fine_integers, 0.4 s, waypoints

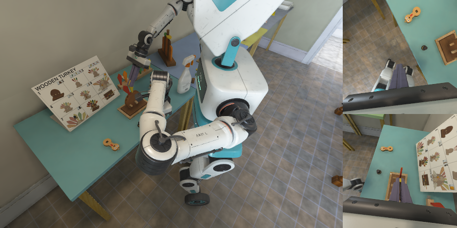R 485 -182 191, 33 39 -86, 77 -64 0, 4. L 315 85 182, 0 0 -100, 50 -87 0, 0. Base. Camera 306 578 820, -6 -65 -75, -100 1 7
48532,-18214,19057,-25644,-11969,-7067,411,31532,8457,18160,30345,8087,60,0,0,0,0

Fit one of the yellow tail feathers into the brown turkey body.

48477,-18326,18868,-25757,-12004,-6794,2511,31657,8423,18166,30350,8091,42,40,1,0,3
